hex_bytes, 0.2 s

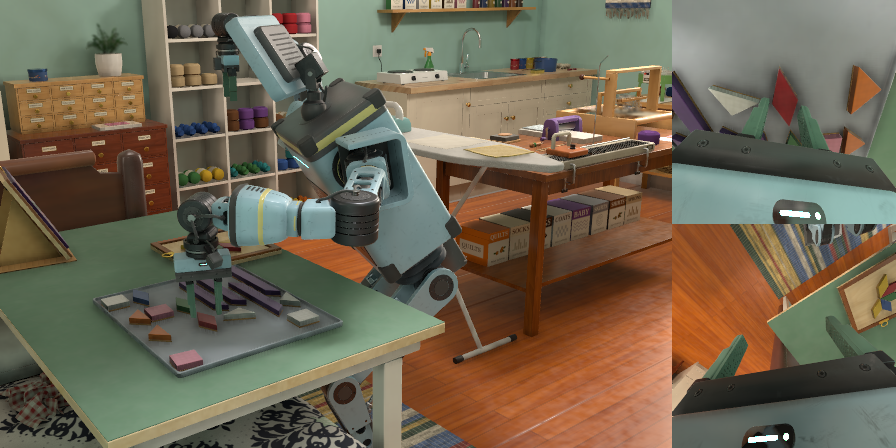R -328 259 2296, 0 100 0, 29 0 -96, 110. L -277 597 1418, 0 100 0, -97 0 -25, 41. Base. Camera 1455, 0 28 96, 100 1 0

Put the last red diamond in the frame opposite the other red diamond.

8008008008008008000008017FE870800800800A10800800800
